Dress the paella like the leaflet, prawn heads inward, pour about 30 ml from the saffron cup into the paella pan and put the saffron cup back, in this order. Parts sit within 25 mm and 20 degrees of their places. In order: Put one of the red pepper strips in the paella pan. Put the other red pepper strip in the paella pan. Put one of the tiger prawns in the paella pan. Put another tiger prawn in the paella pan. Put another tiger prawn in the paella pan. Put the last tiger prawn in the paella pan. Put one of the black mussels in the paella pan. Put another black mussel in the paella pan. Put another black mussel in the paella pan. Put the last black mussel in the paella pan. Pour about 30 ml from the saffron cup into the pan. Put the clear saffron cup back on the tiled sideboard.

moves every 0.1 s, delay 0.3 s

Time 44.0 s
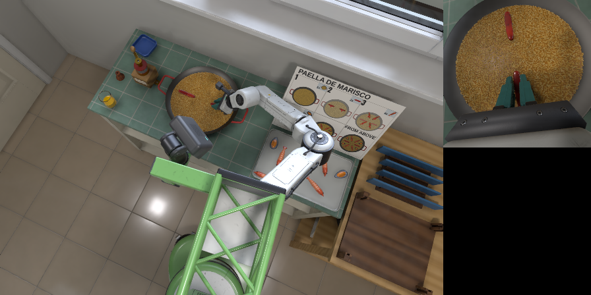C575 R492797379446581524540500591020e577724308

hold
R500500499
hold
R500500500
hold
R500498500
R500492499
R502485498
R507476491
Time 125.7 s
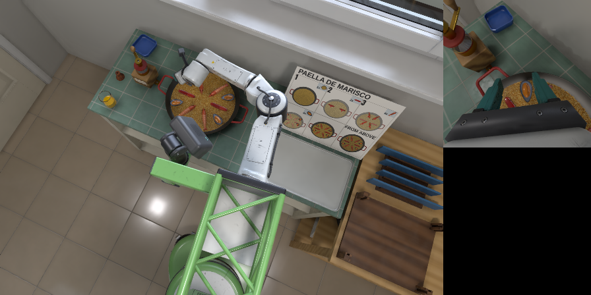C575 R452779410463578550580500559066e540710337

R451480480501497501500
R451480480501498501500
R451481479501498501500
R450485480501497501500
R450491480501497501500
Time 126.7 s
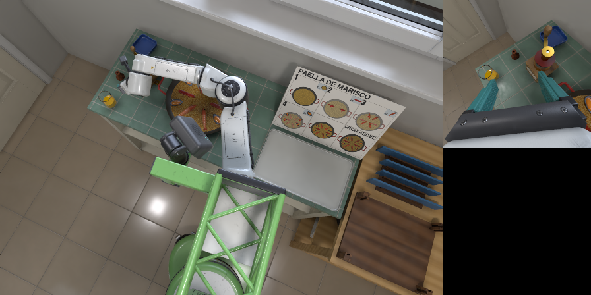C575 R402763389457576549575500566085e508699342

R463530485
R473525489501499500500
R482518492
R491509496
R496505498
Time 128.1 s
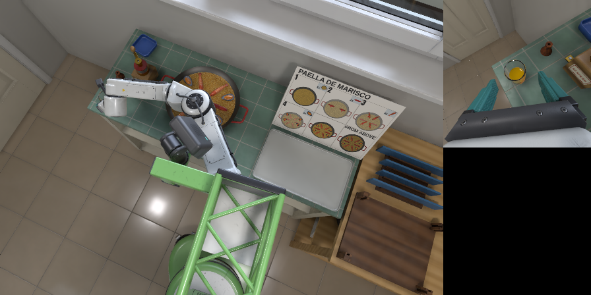C575 R377780379454575548572500569085e481711337

R497505502
R493512506
R487523511
R482531515
R482534517
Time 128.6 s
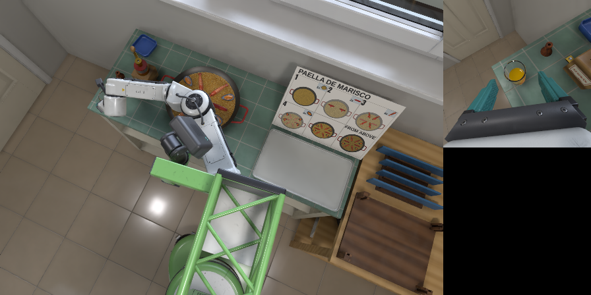C575 R376782379454575548572500569085e481711337

R485530515500500501468
R490521511
R494513507
R497506504501500500500
R499502501
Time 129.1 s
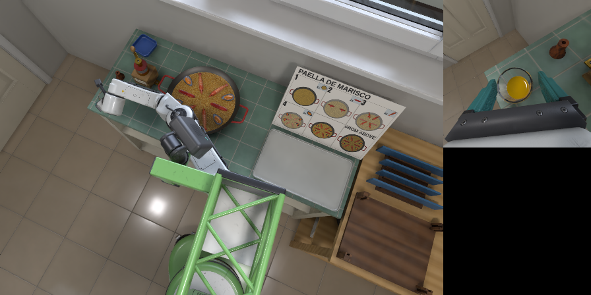C575 R368795386454575548572500569085e468723329

hold
hold
hold
hold
hold
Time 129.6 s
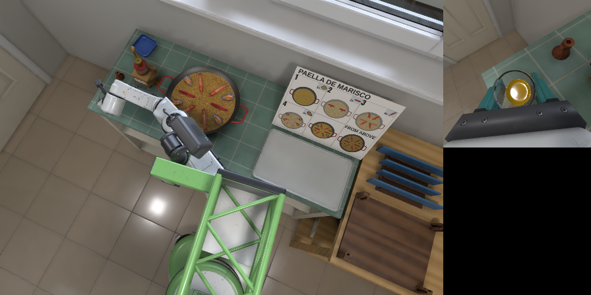C575 R367799388454574548572500569059e464726326

R500499500500500500490
R500497500
R500494500
R500488500
R500483500
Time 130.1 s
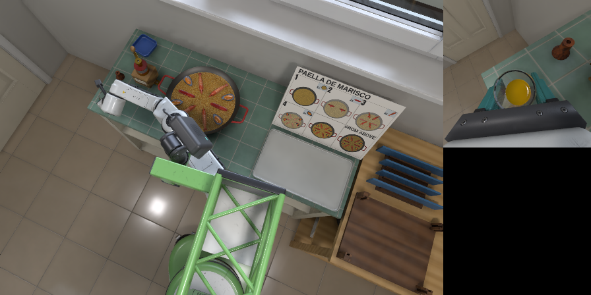C575 R367799388454574548572500569059e464726326

R500480500
R500480499
R500483499
R500487500
hold
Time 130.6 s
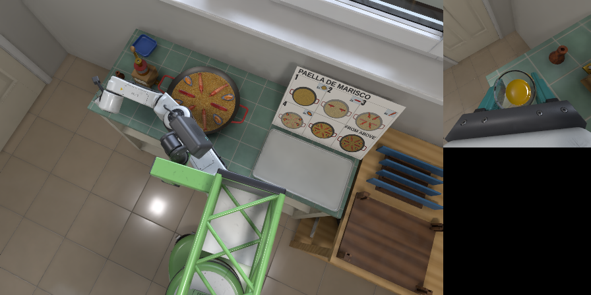C575 R367792388454574549572500569058e466722328

R500497500
hold
hold
R504497500
R509494500
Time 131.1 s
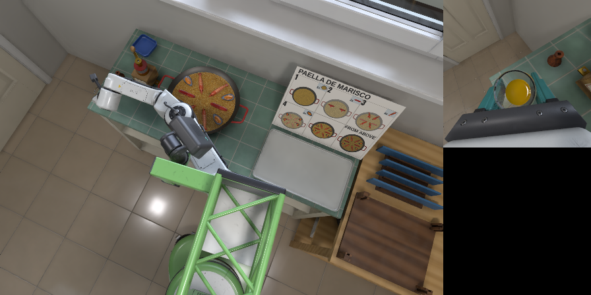C575 R367788388454574548572500569058e467719330

R518490500
R525487500
R535485500e539484518
R542485500e546482517
R548486500
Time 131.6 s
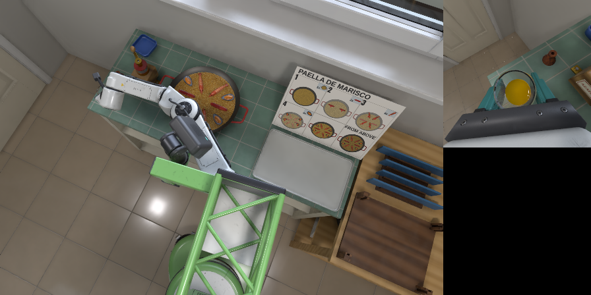C575 R372785388454574549572500569058e472717333

R549488500500500499500
R551491500500500498500
R552493500500500497500
R552493501500500496500
R552495501500500495500
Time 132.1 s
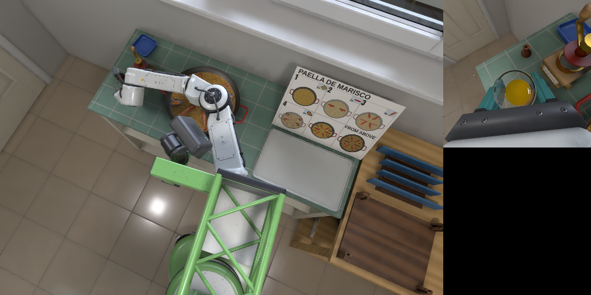C575 R394778388454574549572499569058e495709341

R553497501501501493500e537484498
R554499500501501492500e536482497
R553499500501501491500e532483496
R554501501501501489500e529482494
R554501501502502487500
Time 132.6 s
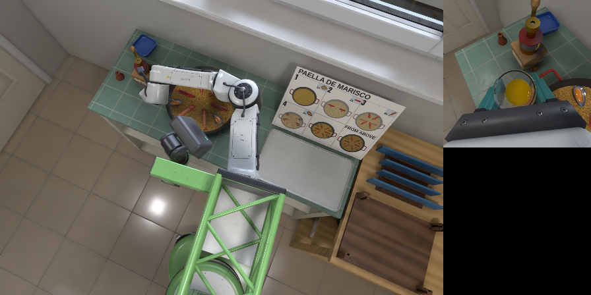C575 R422776389461577551572491568058e518703342

R555503501502502486500
R555503501503502485500
R554503501503503483500
R553504501503503481500e506482496
R552505502503503481500e502483497
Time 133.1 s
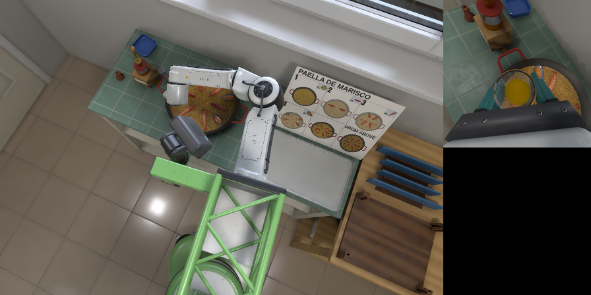C575 R450777390480582554571474566058e533694339

R551505501503503484500e506487496
R549505501503502486500e508492496
R542507500502501490500e512495495
R533506500501501494500
R523504500
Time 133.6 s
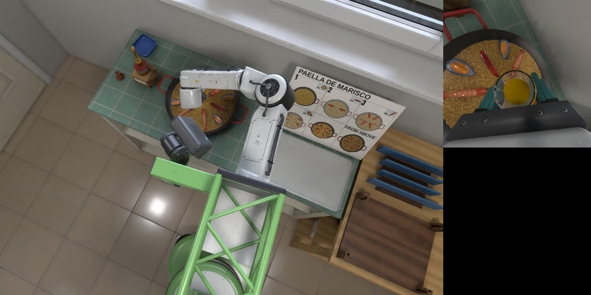C575 R475779391505581559563452561058e538686337

R515503500
R507501500
hold
hold
R501499500501500493500
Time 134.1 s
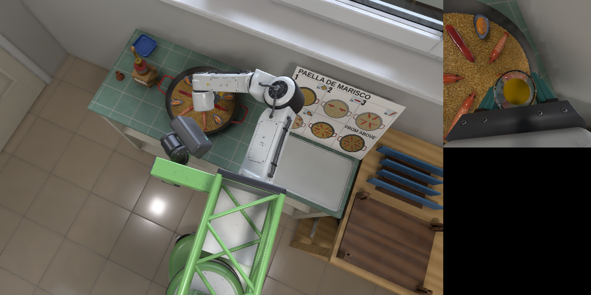C575 R491782391514578561559444559058e544685334

R503500500502500486500
R502500500502500483500
R503499500502501483500
R502498500502500484500
R501498500502500485500
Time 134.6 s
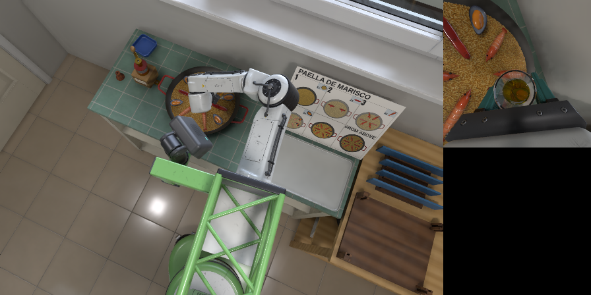C575 R492783391521576562553438558058e540685336

R501498500502500487500
R500497500502500489500
R501497500501500490500
R501497500501500490500
R500497500501500490500
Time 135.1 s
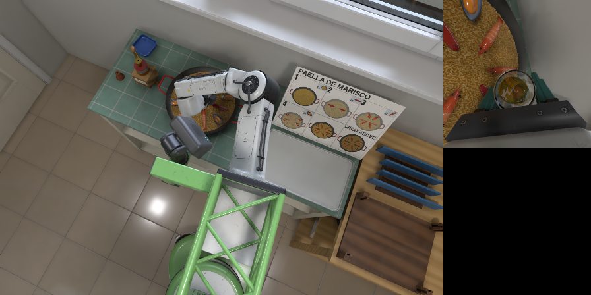C575 R493782392542564565533423555058e527686340

R500497499502500490500e486509503
R499497499502500490500e490514503
R499498499501500490500
R499498500501500490500
R500498500501500491500
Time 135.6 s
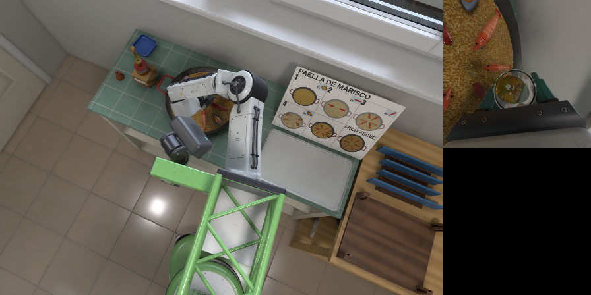C575 R493781392551555566520418553058e519688341

R500499500501500494500
hold
hold
hold
hold
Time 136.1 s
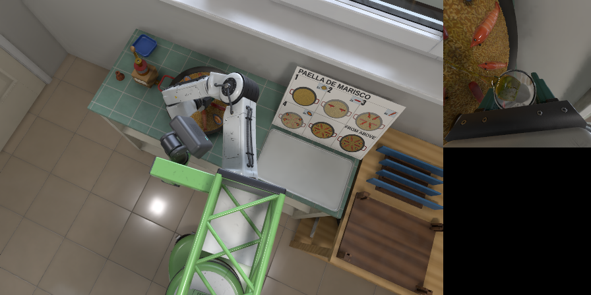C575 R493780392559545567506415552058e513692342

hold
hold
hold
R500500500500500504500
R500500500499500508500
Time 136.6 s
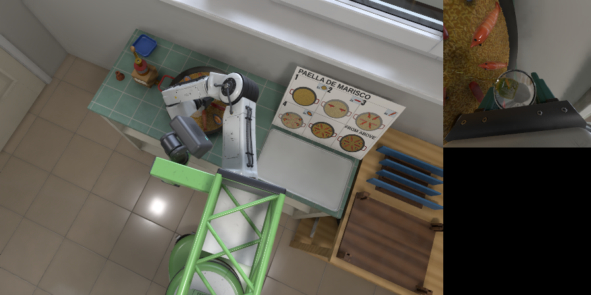C575 R493780392559545567506414551058e513692342

R501501499498500512500
R501502499498500515500
R500503500498500518500
R499503500497500519500
R499502500497500519500
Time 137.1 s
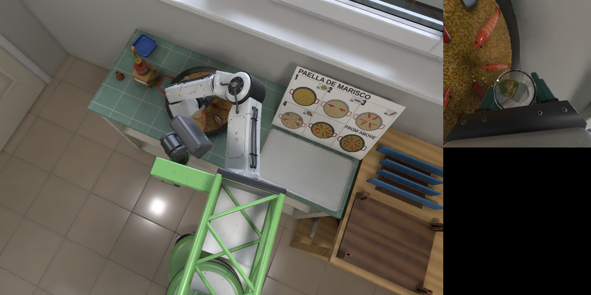C575 R493781391553553566517417553058e517690342

R499501500498500519500
R498501499498500518500
R497500499498500517500
R497499499498500514500
R498499500499500510500
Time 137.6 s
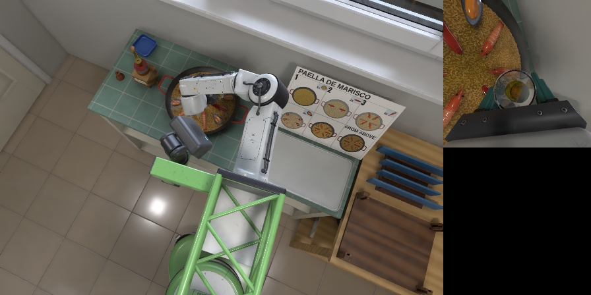C575 R493782391532571563544430556058e534688338

R499499500499499506500
R499499500
R500499499500500500500
hold
hold
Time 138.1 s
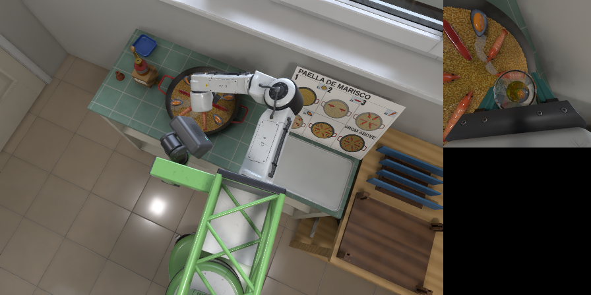C575 R492782391518577561556441559058e545688335

R495498500
R489496500
R478493500500500502500
R469492499499499505500
R458491499498498509500
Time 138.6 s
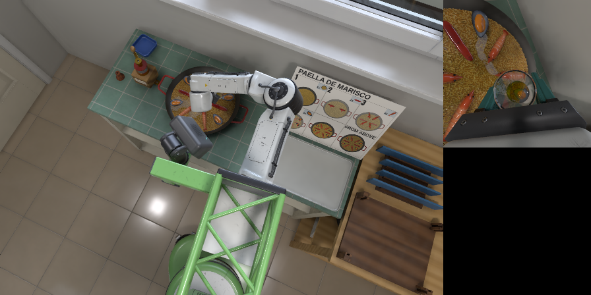C575 R491782391518577561556441558058e544688335

R451491499498498513500
R448492499497498516500
R449493499497497518500e493509503
R448494499497497519500
R445494498497497519500
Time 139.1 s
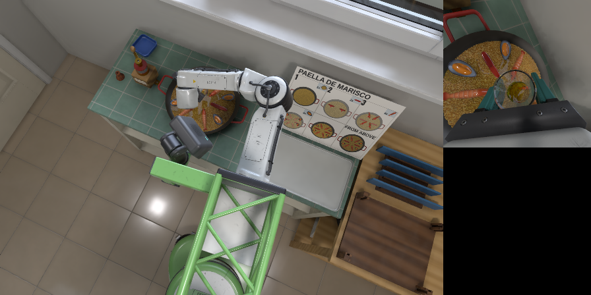C575 R470778391505581559562452561058e538690337

R444495498497497517500
R443496498497497516500
R443497499497498514500
R443498499498498513500
R443499499499498511500
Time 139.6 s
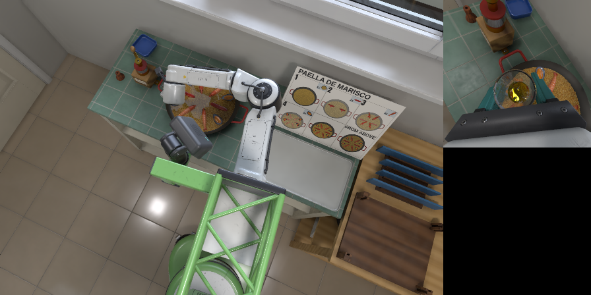C575 R442776390476581553571477567058e532697339

R444500499499499509500e461513504
R444501498499499507500e457509503
R444501498499500506500
R445503499500500505500
R446503500500500504500
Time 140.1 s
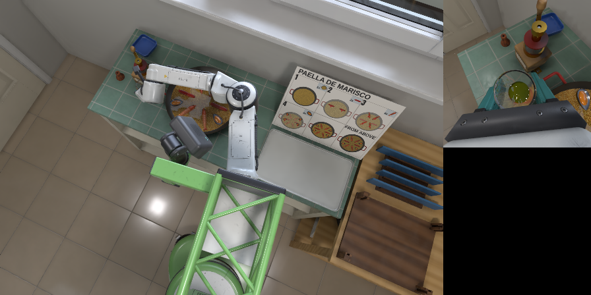C575 R413775389459577549572494569058e516707342

R446505499
R447508499
R450516499501500501500
R455524500501501501500
R469531500
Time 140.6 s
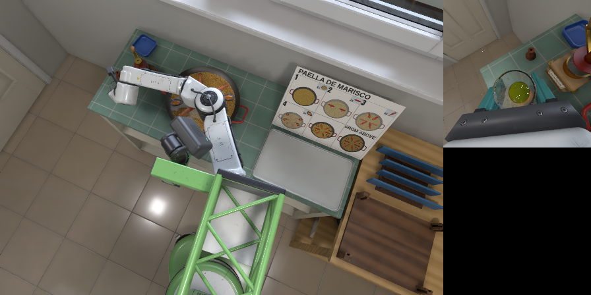C575 R387777388454575548572500569058e491713340

R482533499
R493529501
R497522500
R500514500
R501510500500500500527
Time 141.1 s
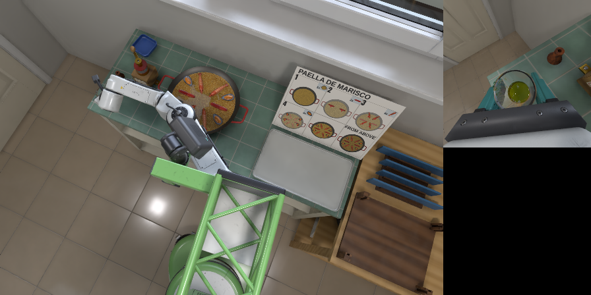C575 R367792388454574548573500569058e468722330

R500506500
R500504500
R500502500
hold
hold
